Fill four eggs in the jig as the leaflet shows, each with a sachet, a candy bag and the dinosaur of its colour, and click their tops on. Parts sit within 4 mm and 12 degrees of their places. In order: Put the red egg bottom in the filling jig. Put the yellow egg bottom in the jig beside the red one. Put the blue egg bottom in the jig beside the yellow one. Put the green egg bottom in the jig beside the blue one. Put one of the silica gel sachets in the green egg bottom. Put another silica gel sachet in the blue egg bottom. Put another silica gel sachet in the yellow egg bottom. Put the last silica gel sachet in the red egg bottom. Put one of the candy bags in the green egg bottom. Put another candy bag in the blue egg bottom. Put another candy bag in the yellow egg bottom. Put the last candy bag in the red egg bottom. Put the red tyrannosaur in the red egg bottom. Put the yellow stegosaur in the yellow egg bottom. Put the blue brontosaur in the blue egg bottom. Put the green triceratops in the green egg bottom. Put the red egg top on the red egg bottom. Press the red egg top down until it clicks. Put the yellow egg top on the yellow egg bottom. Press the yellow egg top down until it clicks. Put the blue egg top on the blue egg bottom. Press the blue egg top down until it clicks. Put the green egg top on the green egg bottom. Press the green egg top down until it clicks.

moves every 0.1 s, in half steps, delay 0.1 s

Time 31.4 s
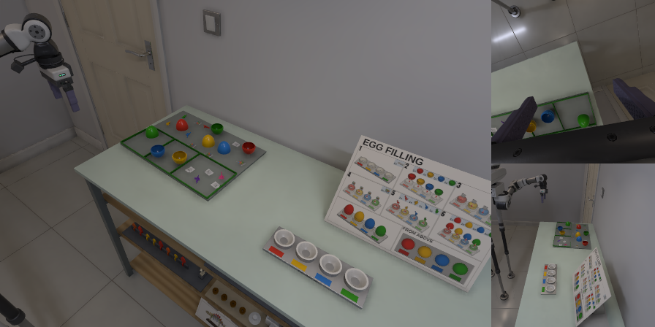C540 R359625459499600501423499564110e287597414

hold
B502498500
B507493502
B513486504
B521479506
B527472507
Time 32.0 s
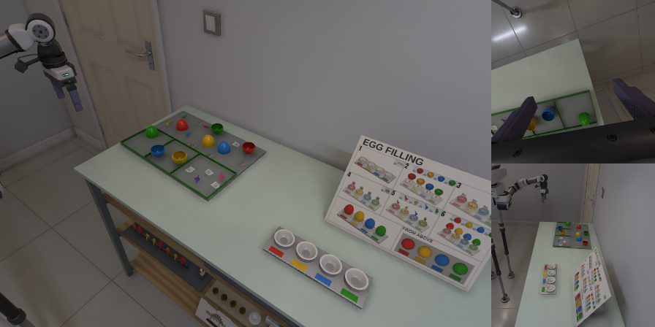C540 R364625459500600501423499563110e293597414

B533467509
B536462510
B539459511
B541457511
B542458511
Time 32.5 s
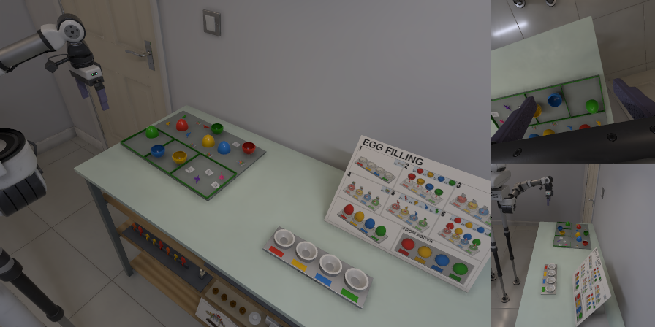C540 R385625463499600501421499561110e316597415

B541459511
B539461511
B536463510
B531468508
B525474506
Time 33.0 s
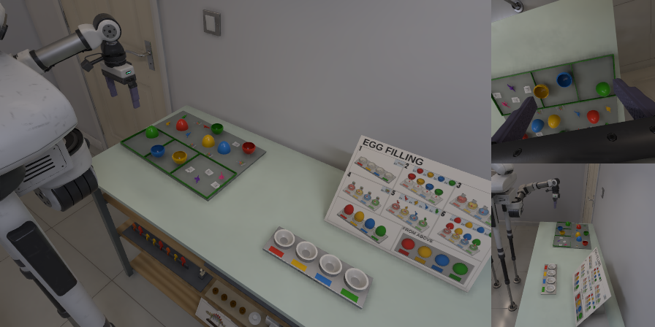C540 R407625468499600501418499558110e339597418

B519481505
B512487504
hold
hold
hold
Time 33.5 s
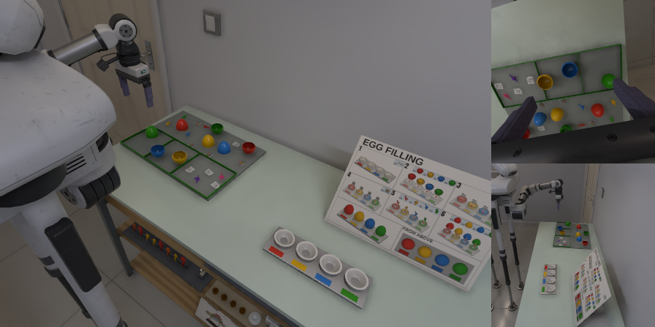C540 R413625470499600501418499557110e346596419

hold
hold
hold
hold
E502501
E516506
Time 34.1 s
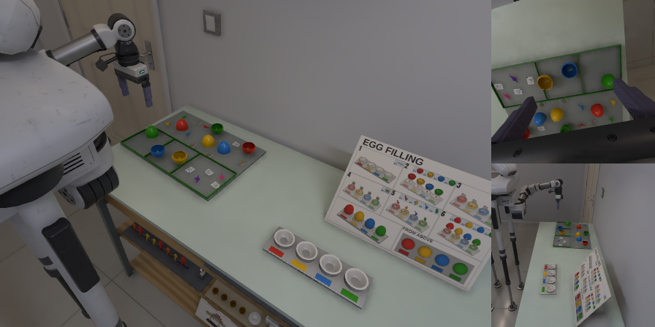C540 R413625470499600501418499557110e346597419

E536515
E552522
E549521
hold
hold
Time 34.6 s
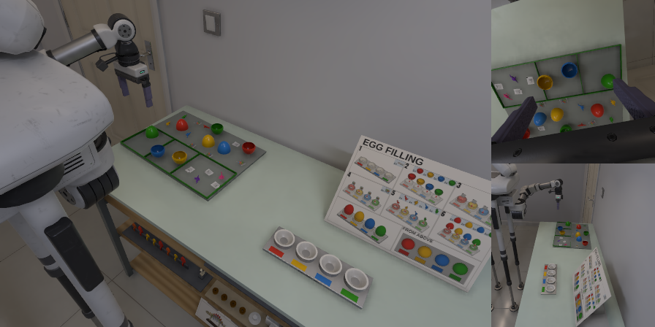C540 R413625470499600501418499557110e346597419

hold
hold
hold
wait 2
R497484492501500499500e494478483
R494464483504502496500e491456466
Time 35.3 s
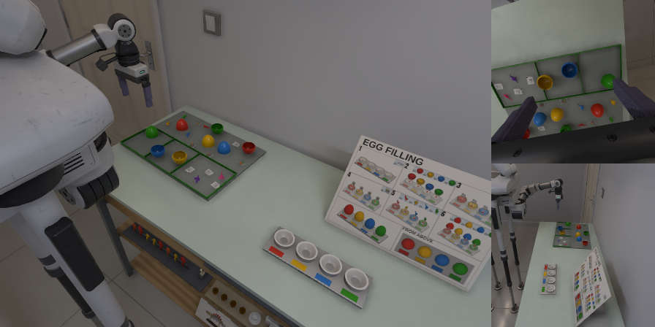C540 R413624470500600501418499557110e346595418

R491436469508502494500e485452452
R488414458511504491500
R483394448512504490500
R482386444514504488500
R483392445512504490500
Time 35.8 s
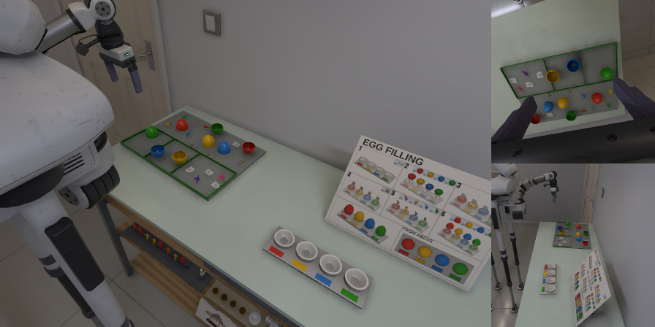C540 R409602459507599511419500559110e341586406

R486406454511504491500e493474463
R489430465507502493500e496478472
R494452478504502496500e498484482
R497476489
hold
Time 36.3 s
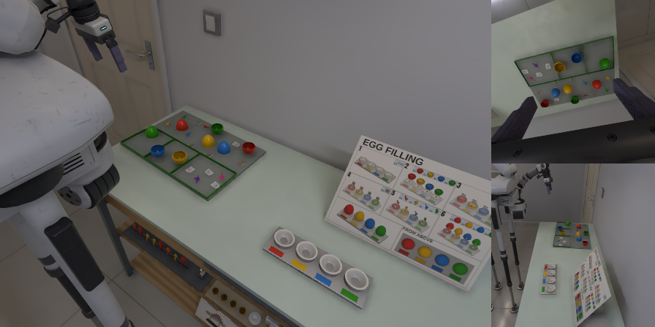C540 R407586451512598517421500561110e340582400

hold
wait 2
R513512504500500500465
R529524511
R551542519499502501500
R570558525496504502500
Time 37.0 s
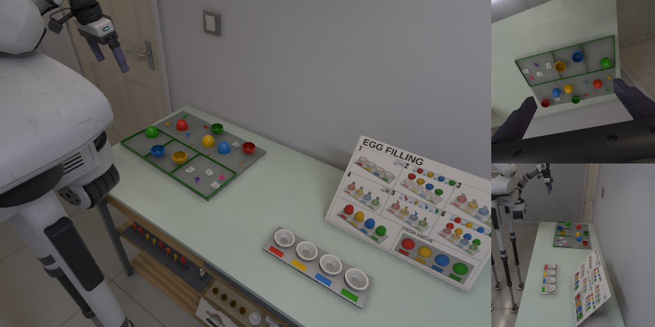C540 R411589452512598516421500561098e342582403

R587572530494504503500e531496554
R596578533496504504500e541494561
R600580534496504504500e548494568
R600582534497504503500e556500572
R601582536497504503500e560502574
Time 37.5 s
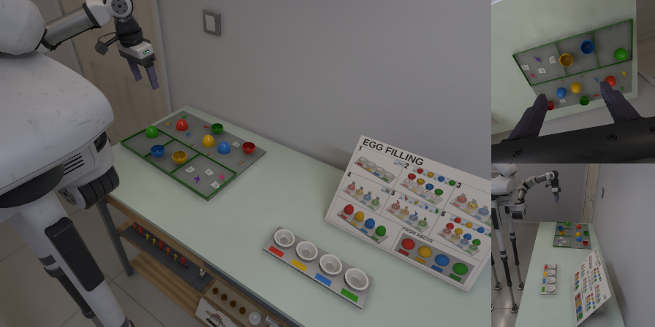C540 R433608460510599511423500564075e353581419

R601584536497504503500e567508575
R601582536497504503500e574524582
R600584534497504503500e583546587
R601584533494504503500e587550583
R601584536494504503500
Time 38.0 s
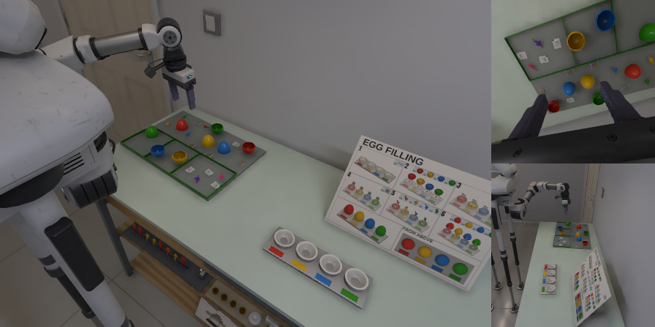C540 R458628468507599508426500567075e372588440

R601584536497504503500
R601584536499504504500
R601582536497504503500
R600582537497504503500
R598584536497504503500
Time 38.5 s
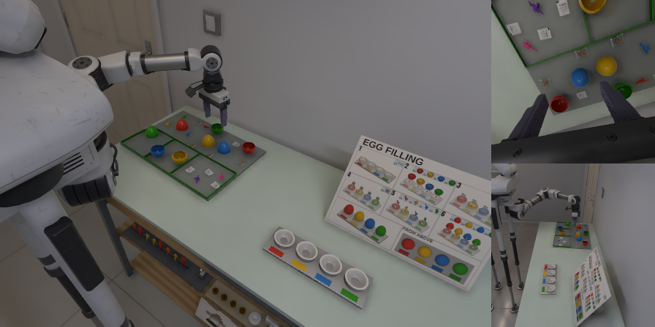C540 R484649477504600503428500570075e397597453

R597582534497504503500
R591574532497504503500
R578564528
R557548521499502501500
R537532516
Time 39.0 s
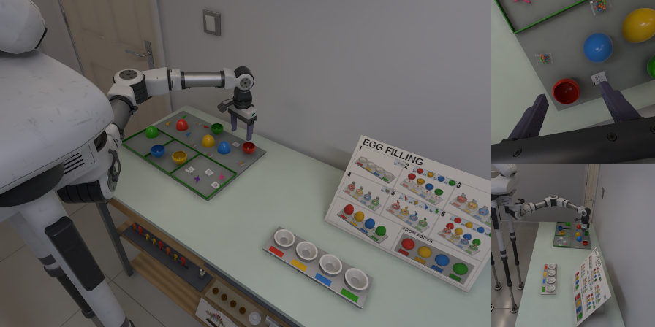C540 R506668484501600500430500572075e421607456

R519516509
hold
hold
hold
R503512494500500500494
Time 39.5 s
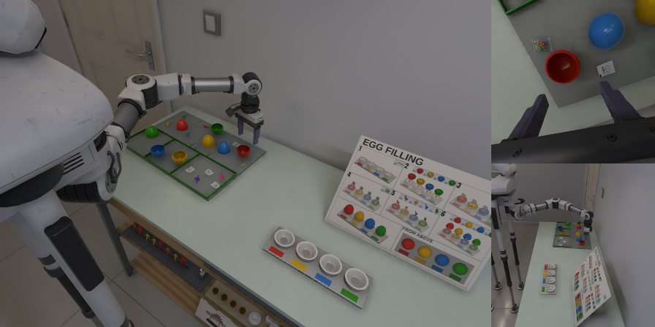C540 R509671486500600500431500572075e424608456

R504528487
R504542487
R503548491
R500542497
R500532500
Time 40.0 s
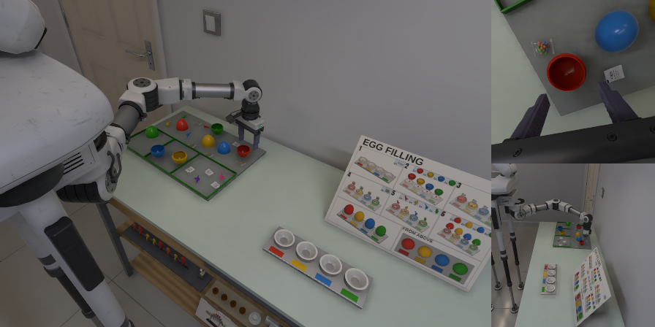C540 R510679484500600500431500572069e424613457

R500518500
hold
R500500500
R500498500500500500479
hold
hold
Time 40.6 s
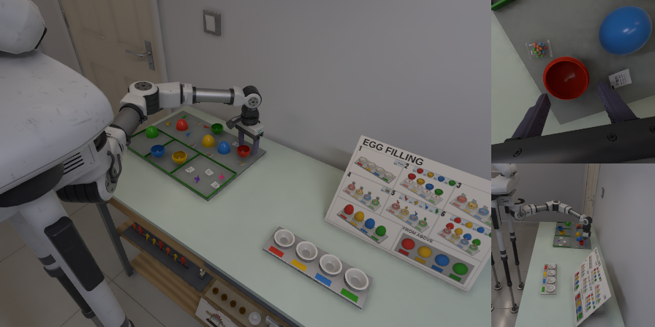C540 R510682483500600500431500572069e424614457

R500500500
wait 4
R500500500500500500521
hold
hold
hold
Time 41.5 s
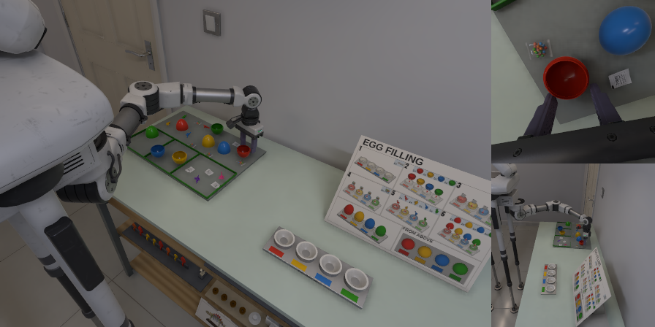C540 R510682483500600500431500572059e424614457

hold
hold
R500494500
R500480500
R500464500
R500452500
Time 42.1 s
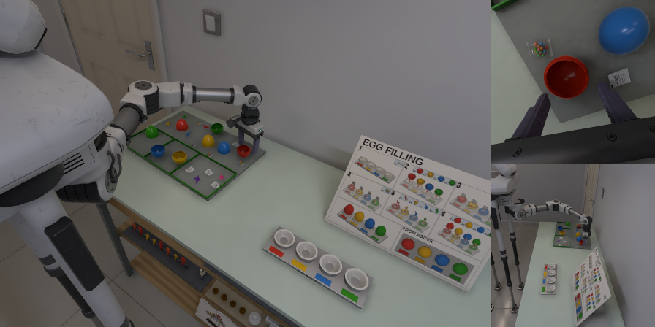C540 R510680484501600500431500572069e424612457

R499452499500500500506
R500458500
R500474500
R500488500
hold
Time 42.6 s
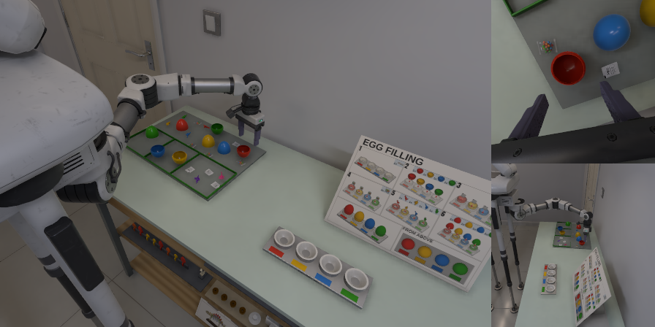C540 R510670483500600500431500572075e424608456

hold
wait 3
R493500490
R483500481
R477500475
R480500478
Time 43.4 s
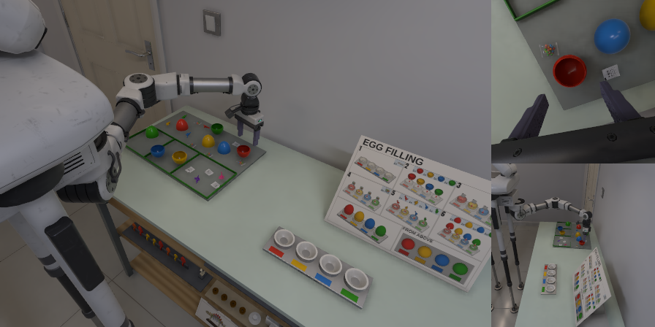C540 R508670481500600500431500572075e420607456

R488500486
R494500494
hold
hold
hold
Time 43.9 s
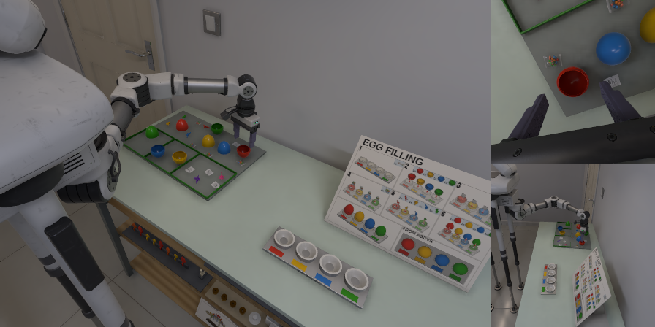C540 R505670479501600500431500572075e418607456

R500516500501500501494
R500532500
R500548500
R500550500
R500544500
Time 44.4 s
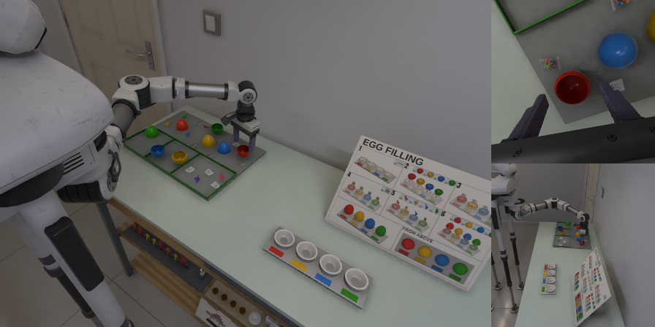C540 R505678479500600501431500572069e418611457

R500532500
R500518500
hold
R500500500
R500498500500500500479
hold
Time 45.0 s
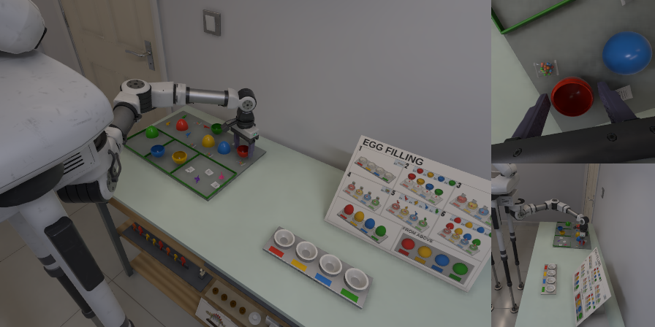C540 R505682478500600501431500572069e419613457

R500500500
hold
hold
hold
hold
